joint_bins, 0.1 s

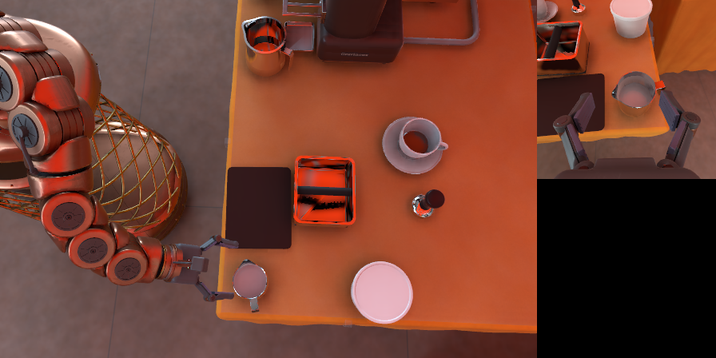R joints 70 9 -29 27 129 23 -120, 573 -376 129, 81 -3 -58, -3 -100 0, 88. Torso joints 591. Camera 648 -432 1024, -1 27 -96, 100 4 0

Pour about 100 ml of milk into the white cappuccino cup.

129 130 129 128 130 128 120 234 129
